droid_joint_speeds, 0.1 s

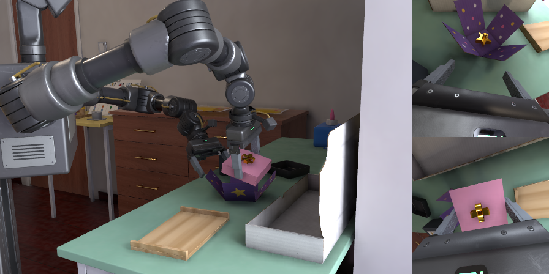R joints 115 28 -117 98 -58 15 27, 585 -183 131, 15 19 -97, -69 -68 -24, 98. L joints 76 38 -86 105 -38 -5 79, 565 61 53, 26 -72 -64, -94 -34 0, 110. Torso joints 620. Base. Camera 231 -1219 413, 22 96 -19, 97 -23 -2

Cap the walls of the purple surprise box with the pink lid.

[-0.24, -0.32, -0.09, -0.91, 0.24, 0.68, -1.05, 0.13, -0.03, 0.00, 0.00, -0.01, 0.02, -0.01, -0.03, 0.00, 0.000, 0.000, 0.000, 0.00]
